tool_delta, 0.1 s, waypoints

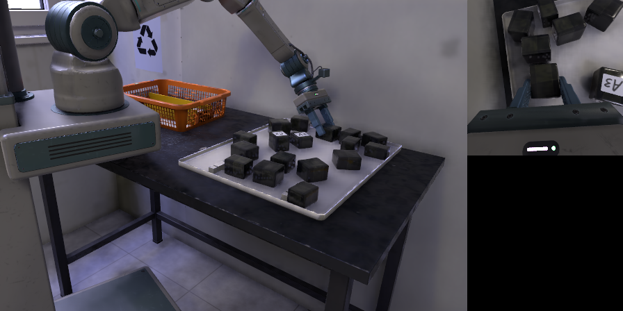R 287 347 1063, 43 77 -48, -74 0 -67, 48. Base. Camera 379, 1 38 92, 100 -3 0

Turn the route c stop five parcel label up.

R544532470492453515498 B500500500
